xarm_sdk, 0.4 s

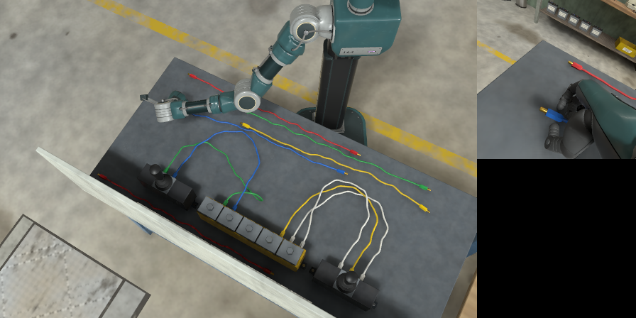R 91 -704 0, -11 -25 -96, -91 42 -1, 13, tips 17 27 107, 17 67 108, 7 43 74, -10 40 66, -21 39 59. Base. Camera 1052 -250 1760, -38 -9 -92, -3 100 -9
arm.set_servo_cartesian([91.5, -704.1, -0.2, -179.7, -15.7, -115.2])
arm.set_gripper_position(117)
arm.move_thumb(16.7, 26.8, 106.9)
arm.move_index(17.4, 66.6, 107.7)
arm.move_middle(6.6, 43.5, 73.8)
arm.move_ring(-9.6, 40.1, 65.9)
arm.move_little(-21.0, 38.7, 59.5)
base.move(0.0, 0.0, 0.0)

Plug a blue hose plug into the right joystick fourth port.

arm.set_servo_cartesian([90.7, -702.7, -5.8, -180.2, -15.4, -115.1])
arm.move_thumb(16.8, 26.8, 106.9)
arm.move_index(17.4, 66.4, 107.7)
arm.move_middle(6.6, 43.9, 73.6)
arm.move_ring(-9.8, 40.2, 65.1)
arm.move_little(-20.6, 38.5, 58.9)
base.move(0.1, -0.1, 0.0)
